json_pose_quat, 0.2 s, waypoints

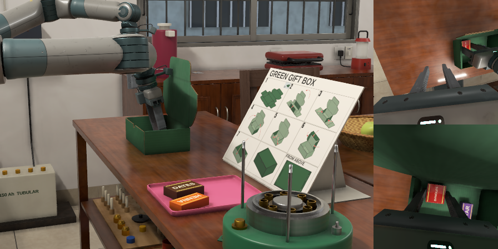R 681 68 21, 26 1 -97, 3 -100 0, 63. L 635 267 161, 0 -18 -98, 2 -98 18, 44. Camera 175 -1673 439, 32 93 -21, 95 -32 0
{"right": {"position": [0.681, 0.068, 0.021], "rotation": [0.001, -0.991, -0.016, -0.130], "gripper": 0.063}, "left": {"position": [0.635, 0.267, 0.161], "rotation": [0.089, 0.996, 0.013, 0.000], "gripper": 0.044}}

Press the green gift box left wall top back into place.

{"right": {"position": [0.681, 0.066, 0.021]}}
